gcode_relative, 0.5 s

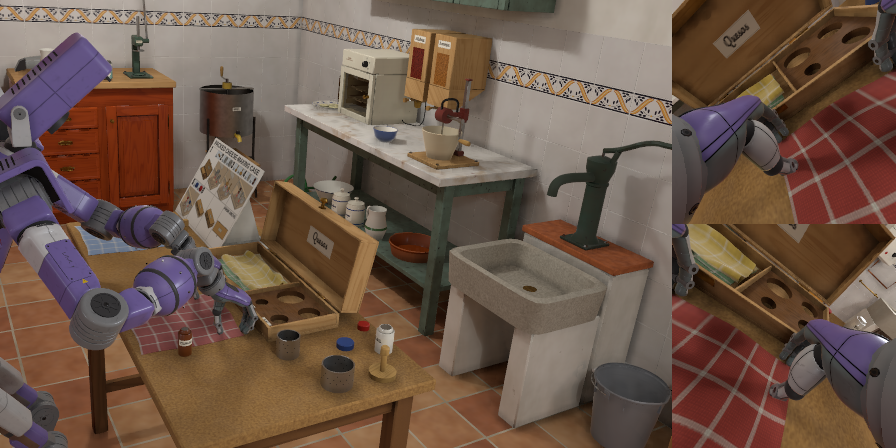R 511 -277 15, -1 0 -100, 100 -2 -1, 42, tips 15 16 125, 21 75 126, 4 71 125, -12 72 121. L 515 -81 15, -1 0 -100, -100 2 1, 39, tips 15 -19 125, 21 -75 126, 4 -70 125, -13 -72 122. Base. Camera -63 -1680 877, 48 80 -35, 87 -49 8

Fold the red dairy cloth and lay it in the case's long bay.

T1 G91 G1 X0.0 Y0.0 Z0.0 A0.0 B0.0 C0.0 S32.5
T1 M100 (index) 0.0 -2.0 -0.7
T1 M100 (middle) 0.0 -6.4 0.0
T1 M100 (ring) 0.0 -7.6 0.0
T2 G91 G1 X0.3 Y0.0 Z-0.4 A0.0 B0.0 C0.0 S20.1
T2 M100 (thumb) 0.1 -5.6 0.3
T2 M100 (index) 0.2 5.9 -0.3
T2 M100 (middle) 0.0 8.9 0.1
T2 M100 (ring) 0.0 8.9 0.0
